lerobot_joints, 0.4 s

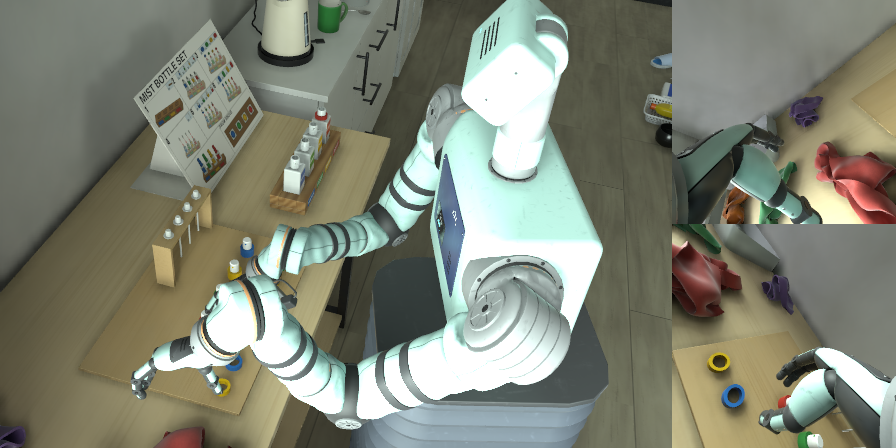R joints 15 12 -34 113 27 -104 70, 411 -79 899, 0 -1 -100, 100 5 0, 41, tips 13 12 105, 20 66 106, 5 66 105. L joints 38 -10 16 125 61 -165 62, 455 215 1103, 0 0 -100, -100 0 0, 81, tips 13 10 103, 18 -89 104, 3 -89 105. Torso joints 346. Base. Camera 318 801 1926, -7 -75 -66, -100 2 7
{"right_j1.pos": 15.0, "right_j2.pos": 11.9, "right_j3.pos": -34.5, "right_j4.pos": 113.0, "right_j5.pos": 27.4, "right_j6.pos": -104.4, "right_j7.pos": 70.4, "right_grip.pos": 51, "right_thumb_x.pos": 12.7, "right_thumb_y.pos": 12.3, "right_thumb_z.pos": 104.7, "right_index_x.pos": 19.9, "right_index_y.pos": 65.8, "right_index_z.pos": 105.8, "right_middle_x.pos": 5.5, "right_middle_y.pos": 66.2, "right_middle_z.pos": 105.0, "left_j1.pos": 38.2, "left_j2.pos": -9.9, "left_j3.pos": 16.1, "left_j4.pos": 124.9, "left_j5.pos": 60.5, "left_j6.pos": -164.7, "left_j7.pos": 61.5, "left_grip.pos": 100, "left_thumb_x.pos": 12.8, "left_thumb_y.pos": 10.3, "left_thumb_z.pos": 103.3, "left_index_x.pos": 17.8, "left_index_y.pos": -89.0, "left_index_z.pos": 104.3, "left_middle_x.pos": 3.5, "left_middle_y.pos": -89.5, "left_middle_z.pos": 105.3, "t1.pos": 345.6, "forward.pos": 0.0, "left.pos": 0.0, "turn_left.pos": 0.0}

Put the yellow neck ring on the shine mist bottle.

{"right_j1.pos": 27.5, "right_j2.pos": 12.6, "right_j3.pos": -49.6, "right_j4.pos": 95.9, "right_j5.pos": 26.4, "right_j6.pos": -91.3, "right_j7.pos": 77.9, "right_grip.pos": 51, "right_thumb_x.pos": 12.8, "right_thumb_y.pos": 11.6, "right_thumb_z.pos": 104.6, "right_index_x.pos": 19.9, "right_index_y.pos": 66.2, "right_index_z.pos": 105.7, "right_middle_x.pos": 5.5, "right_middle_y.pos": 65.5, "right_middle_z.pos": 104.9, "left_j1.pos": 38.0, "left_j2.pos": -9.8, "left_j3.pos": 15.9, "left_j4.pos": 125.0, "left_j5.pos": 60.5, "left_j6.pos": -164.6, "left_j7.pos": 61.5, "left_grip.pos": 100, "left_thumb_x.pos": 12.8, "left_thumb_y.pos": 10.3, "left_thumb_z.pos": 103.3, "left_index_x.pos": 17.8, "left_index_y.pos": -89.0, "left_index_z.pos": 104.3, "left_middle_x.pos": 3.5, "left_middle_y.pos": -89.5, "left_middle_z.pos": 105.3, "t1.pos": 346.5, "forward.pos": 0.0, "left.pos": 0.3, "turn_left.pos": 0.0}
